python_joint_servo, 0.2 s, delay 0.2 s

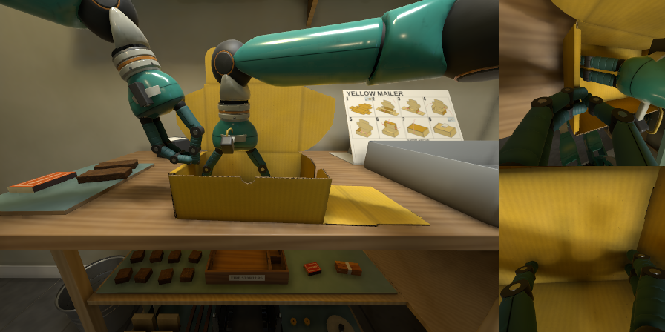R joints 100 27 -70 77 75 -88 -17, 544 29 17, 13 1 -99, 4 100 1, 126, tips 0 -75 146, 12 74 147, -12 73 147. L joints 110 69 -88 106 -71 58 -38, 499 113 93, 7 -37 -92, -8 -93 37, 0, tips 0 8 147, 12 0 142, -12 1 140. Torso joints 429. Base. Head 0 17. Camera 193 0 170, 96 0 -29, 0 -100 0
right.servo_j([1.738, 0.472, -1.220, 1.351, 1.305, -1.528, -0.295])
right.gripper.move(0.126)
right.move_thumb(0.000, -0.075, 0.146)
right.move_index(0.012, 0.074, 0.147)
right.move_middle(-0.012, 0.073, 0.147)
left.servo_j([1.928, 1.210, -1.538, 1.856, -1.241, 1.010, -0.659])
left.gripper.move(0.000)
left.move_thumb(0.000, 0.008, 0.147)
left.move_index(0.012, 0.000, 0.142)
left.move_middle(-0.012, 0.001, 0.140)
torso.move(0.429)
base.move(0.000, 0.000, 0.000)
head.move(-0.002, 0.300)

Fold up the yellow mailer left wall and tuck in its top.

right.servo_j([1.743, 0.461, -1.228, 1.340, 1.301, -1.530, -0.295])
right.move_thumb(0.000, -0.076, 0.145)
right.move_index(0.012, 0.078, 0.145)
right.move_middle(-0.012, 0.081, 0.144)
left.servo_j([1.910, 1.187, -1.551, 1.849, -1.256, 0.990, -0.651])
left.move_thumb(0.000, 0.005, 0.146)
left.move_index(0.012, -0.004, 0.147)
left.move_middle(-0.012, -0.005, 0.147)
torso.move(0.427)
